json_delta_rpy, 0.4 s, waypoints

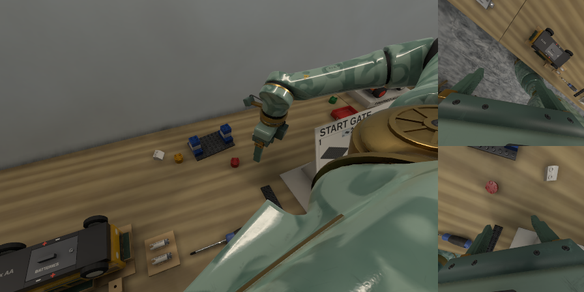R 293 -439 110, 0 0 -100, 18 -98 0, 83. L 370 373 428, 0 0 -100, 0 -100 0, 110. Base. Head -45 50. Camera 108 -56 601, 45 -45 -77, -71 -71 0

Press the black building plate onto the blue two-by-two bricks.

{"right": {"position": {"x": 0.9, "y": 0.9, "z": 0.1}, "rotation": {"roll": -0.1, "pitch": 0.1, "yaw": 0.0}}, "left": {"position": {"x": 1.2, "y": 1.3, "z": -0.9}, "rotation": {"roll": -0.1, "pitch": 0.1, "yaw": 0.0}}, "base": {"forward": 23.5, "left": 104.1, "turn_left": -5.0}}
